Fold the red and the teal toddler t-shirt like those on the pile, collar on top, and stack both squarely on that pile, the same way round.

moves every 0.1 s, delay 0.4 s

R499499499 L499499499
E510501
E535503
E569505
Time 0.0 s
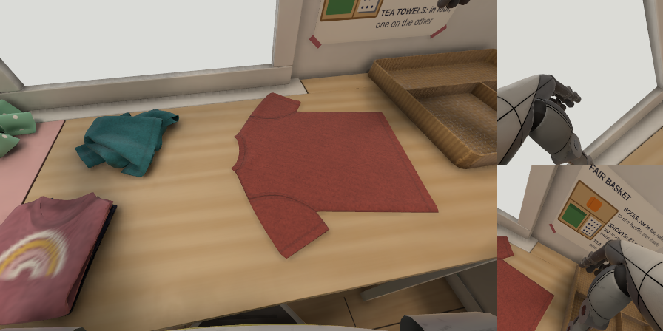C552 R586527349500600500496500600104t509490633i525612635m507613635r489613631e645525281 L464521380500600500504500400104t509510633i525388635m506387635r489387631e395509314 E498552

E598507
E614508
E610508
E588507
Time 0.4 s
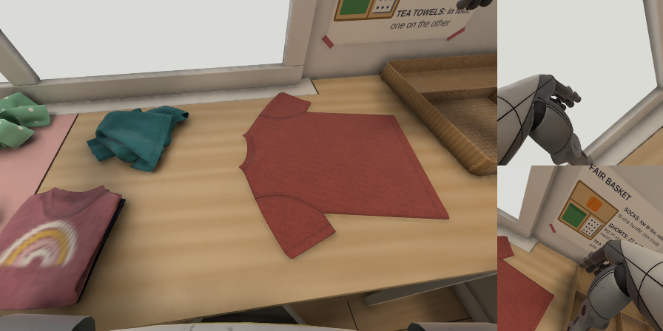C552 R595527342500600500504500600104t509490633i525612635m507613635r489613631e649525270 L476521383500600500496500400104t509510633i525388635m506387635r489387631e402509322 E503552

E554504
hold
hold
hold
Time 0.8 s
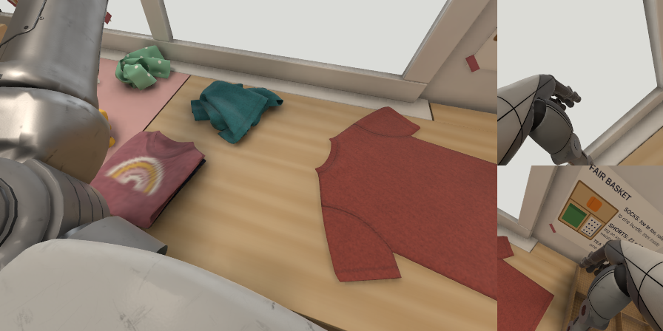C554 R635527288500600500548500588104t509490633i525612635m507613635r489613631e650524200 L547521379500600500452500412104t509510633i525388635m506387635r489387631e454508358 E530554

hold
hold
hold
hold
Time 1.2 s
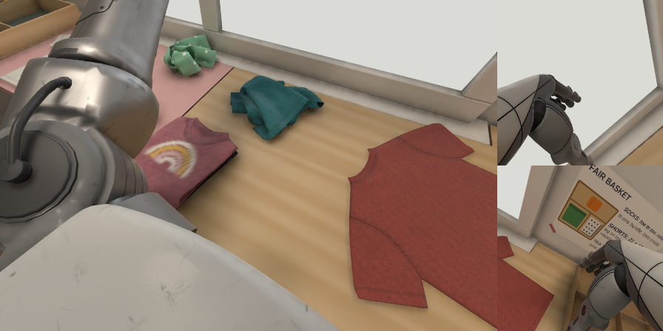C554 R642526270500600500560500580104t509490633i525612635m507613635r489613631e645524181 L567520372500600500440500420104t509510633i525388635m506387635r489387631e471508363 E537554

R498496500e501498502 L498496500e501498500
R498490500e501492502 L498491500e501493500
R498485499e501487502 L498485499e501487501
R498480499e501482502 L498481499e501482501
R498476499e501478502 L498477499e502479500
R499473500e501477505 L498473500e503477499
R499472500e501478506 L499471500e503477499
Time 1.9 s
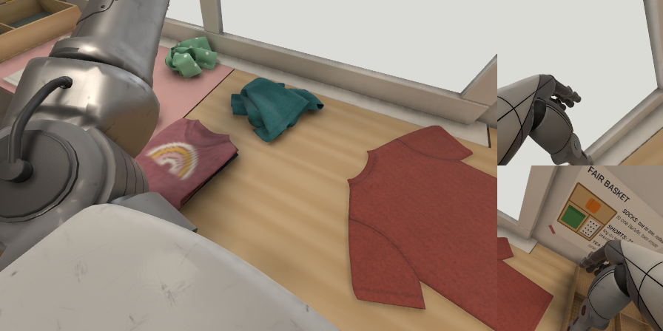C554 R641526270500600500560500580104t509490633i525612635m507613635r489613631e645525181 L567520372500600500440500420104t509510633i525388635m506387635r489387631e471509363 E537554

R498475500e501479504 L499476500e502479500
R498478500e501480502 L498479500e501480500
R498478500e501480502 L498479500e501481500
R498479499e501481502 L498480499e501482500
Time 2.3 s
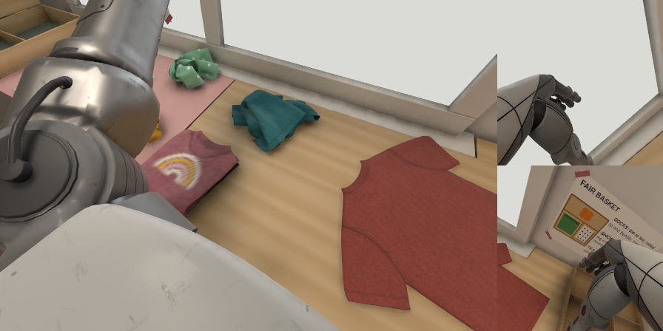C554 R642525270500600500560500580104t509490633i525612635m507613635r489613631e645525181 L567519372500600500440500420104t509510633i525388635m506387635r489387631e471509363 E537554

R498481499e501482501 L498481499e501482501
R499479500e501480502 L498478500e502480500
R499479500e501480502 L498479500e502481500
R498479500e501481503 L498480500e502481500
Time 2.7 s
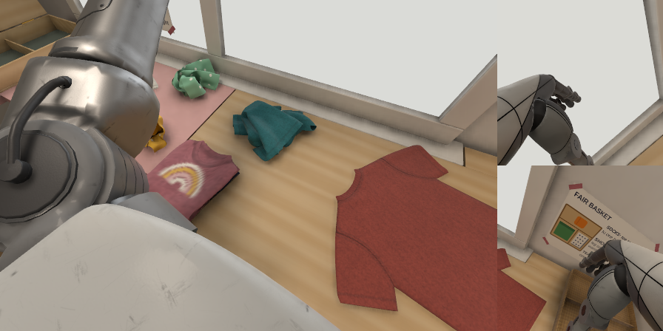C554 R641524270500600500560500580104t509490633i525612635m507613635r489613631e645524181 L567519372500600500440500420104t509510633i525388635m506387635r489387631e471508363 E537554

R498479499e501481503 L498479500e502481500
R498479499e501481502 L498479499e502481500
R498479500e501481503 L499479499e502481500
R498479500e501481503 L498480500e502482500
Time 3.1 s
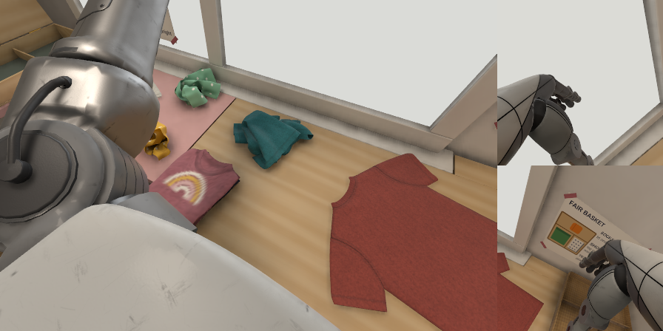C554 R642525270500600500560500580104t509490633i525612635m507613635r489613631e645524181 L566519372500600500440500420104t509510633i525388635m506387635r489387631e471509363 E537554

R498480500e501482502 L498481500e501483501
R498480500e501482502 L498480500e501482501
R498481500e501481501 L498481499e501481501
R498485499e500483499 L498485499e500484501
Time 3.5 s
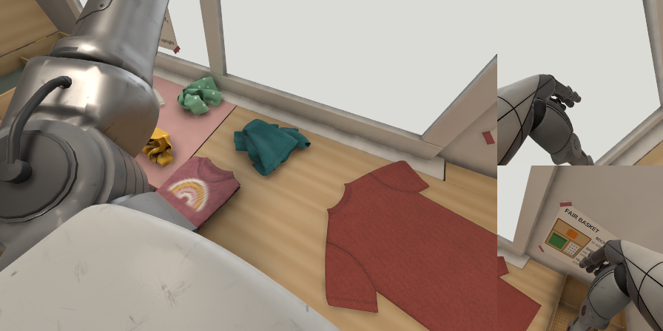C554 R641525270500600500560500580104t509490633i525612635m507613635r489613631e645524181 L567519371500600500440500420104t509510633i525388635m506387635r489387631e471508363 E537554

R498490499e500489500 L498491500e501490501
L498496500
hold
R499498500
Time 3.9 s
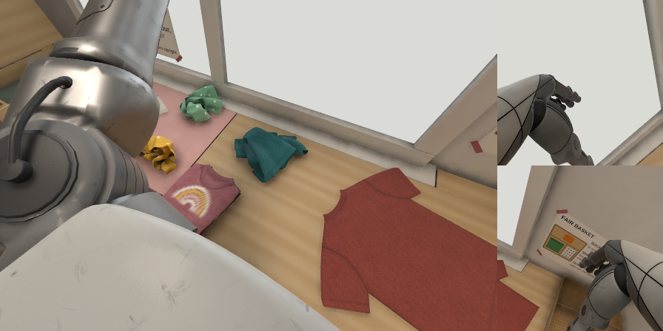C554 R641526270500600500560500580104t509490633i525612635m507613635r489613631e645525181 L566520371500600500440500420104t509510633i525388635m506387635r489387631e471509363 E537554

hold
hold
B499499500
B495494500
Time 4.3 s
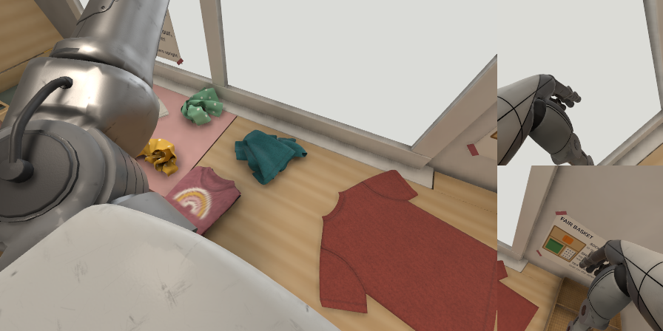C554 R641527270500600500560500580104t509490633i525612635m507613635r489613631e644524180 L567521372500600500440500420104t509510633i525388635m506387635r489387631e471508363 E537554

B488485500
B479476500
B472467500
B466460500
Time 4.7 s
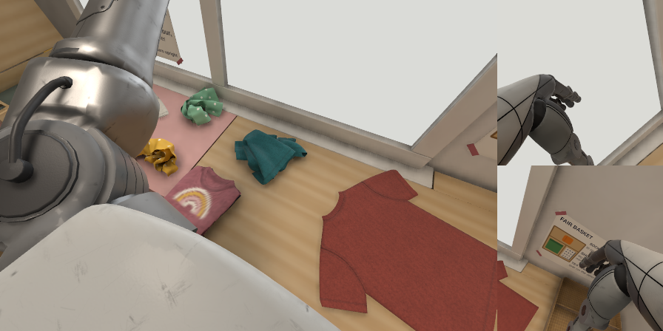C555 R641526270500600500560500580104t509490633i525612635m507613635r489613631e644524180 L566521371500600500440500420104t509510633i525388635m506387635r489387631e471508363 E537554

B462455500
B460453500
B461453501
B462455501
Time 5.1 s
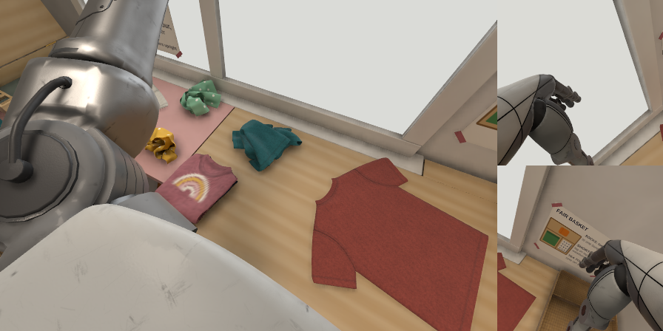C555 R641526269500600500560500580104t509490633i525612635m507613635r489613631e644523181 L566520371500600500440500420104t509510633i525388635m506387635r489387631e470508365 E537554

B465459500
B470465500
B477473500
B485483500
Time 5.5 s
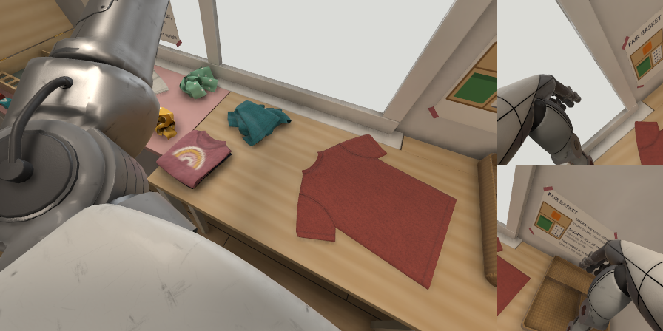C554 R641526270500600500560500580104t509490633i525612635m507613635r489613631e643524184 L566520372500600500440500420104t509510633i525388635m506387635r489387631e470508367 E537554

B494492500
hold
L498500503
hold
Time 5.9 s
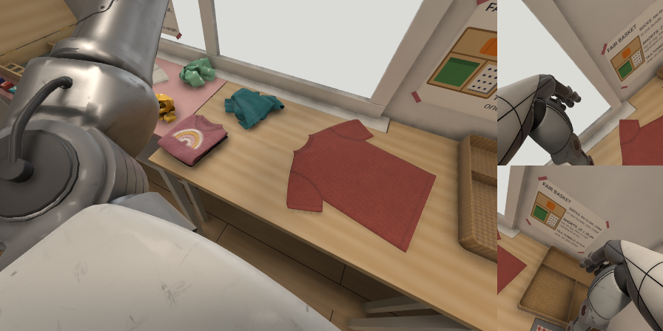C554 R641526271500600500560500580104t509490633i525612635m507613635r489613631e644524184 L566520372500600500440500420104t509510633i525388635m506387635r489387631e470509366 E537554

hold
hold
hold
hold
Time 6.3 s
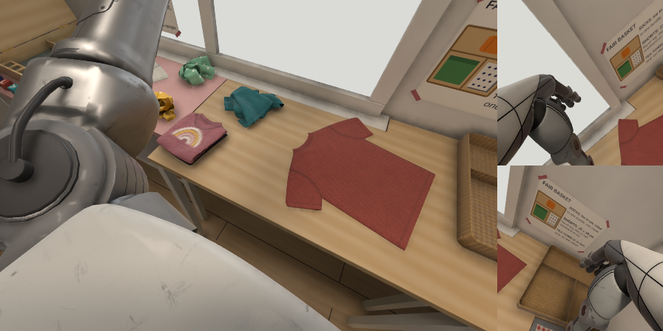C555 R641526270500600500560501580104t509490633i525612635m507613635r489613631e645524180 L566521372500600499440499420104t509510633i525388635m506387635r489387631e470508362 E537554

hold
hold
E498500
E483498
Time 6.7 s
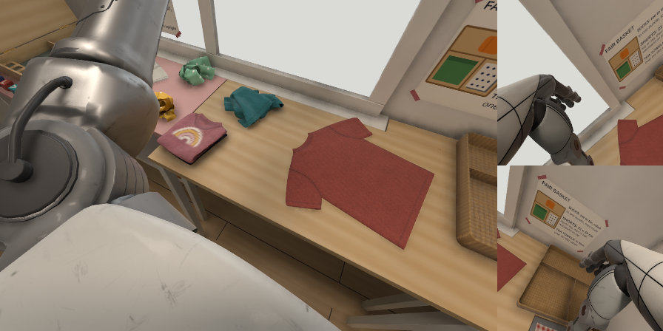C554 R641526270500600500560500580104t509490633i525612635m507613635r489613631e644524180 L567520372500600500440500420104t509510633i525388635m506387635r489387631e471508363 E537554

E455496
E424493
E405491
E408491
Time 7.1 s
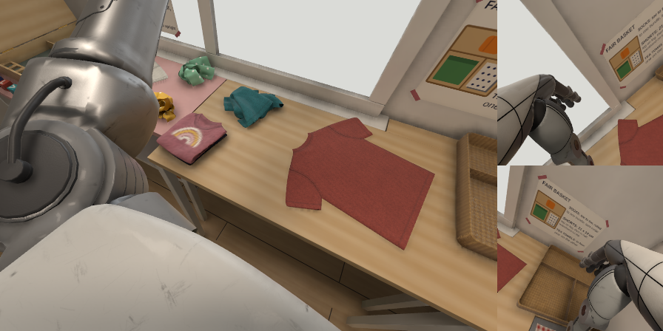C554 R641526271500600500559500581104t509490633i525612635m507613635r489613631e645524181 L566520372500600500441500419104t509510633i525388635m506387635r489387631e470508363 E537554

E432493
hold
hold
hold
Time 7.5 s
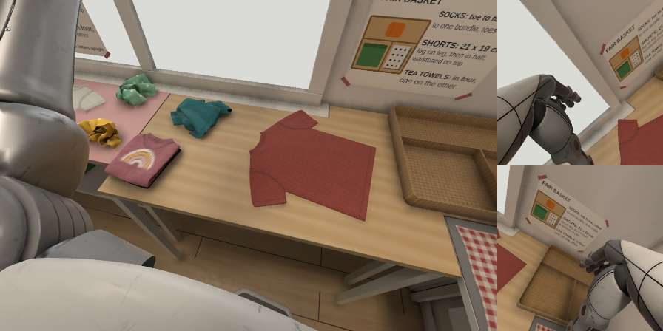C553 R622527311500600500531500595104t509490633i525612635m507613635r489613631e653524227 L519521384500600500468500405104t509510633i525388635m506387635r489387631e431509346 E519553

hold
hold
hold
hold
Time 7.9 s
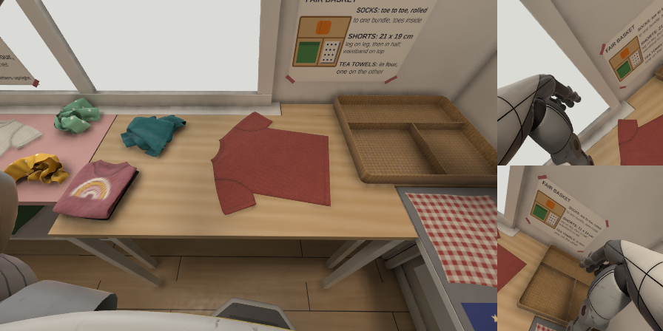C552 R606527331500600500514500599104t509490633i525612635m507613635r489613631e652525254 L492521385500600500486500401104t509510633i525388635m506387635r489387631e412509332 E509552

R498499499
R495501501500500502500
R490503504501501505500
R485505507502502508500e500503503
R479508509502503511500e500503503
R473509510501504515500e500504505
R467511512501505519500e500506506
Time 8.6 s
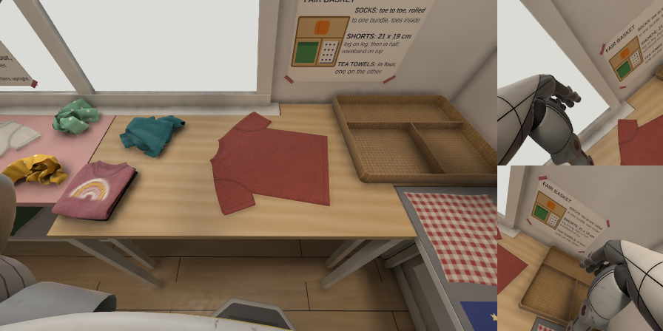C552 R605528332497600500514500599104t509490633i525612635m507613635r489613631e652525255 L491521385500600500486500401104t509510633i525388635m506387635r489387631e411509331 E509552

R462512513500506523500e500507506
R457513512499507527500e499507507
R454512512497509532500e500509506
R451510511493511536500e500509507
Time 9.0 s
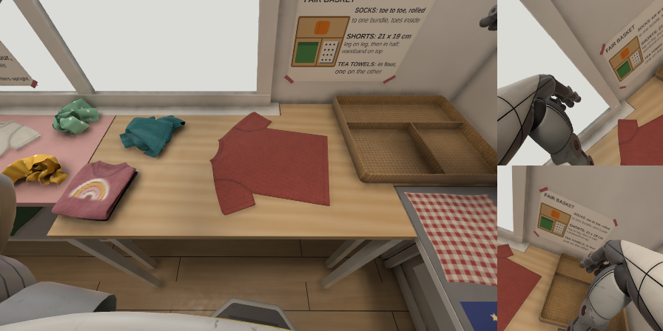C552 R594531337479598502519502598104t509490633i525612635m507613635r489613631e651526256 L491521385500600500486500401104t509510633i525388635m506387635r489387631e411509331 E509552

R451508509490513539500e499510508
R451505509486515543500e500513508
R455503510482517546500e499513509
R461502511477518548500e500515508
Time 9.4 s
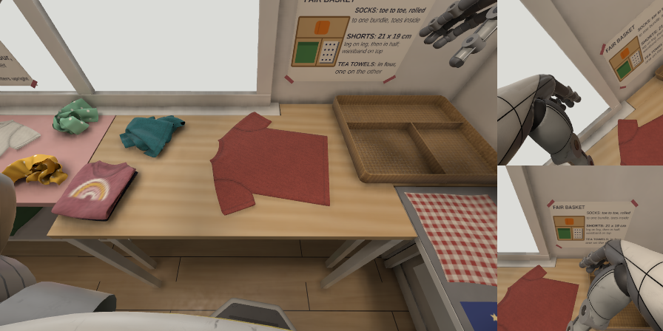C552 R574536343441580503527516595104t509490633i525612635m506613635r489613631e651529258 L491521385500600500486500401104t509510633i525388635m506387635r489387631e411509331 E509552

R468502512472520550500e499517509
R476503515468522551500e499515508
R486507519464523553500e499515507
R495511522461524554500e498516508
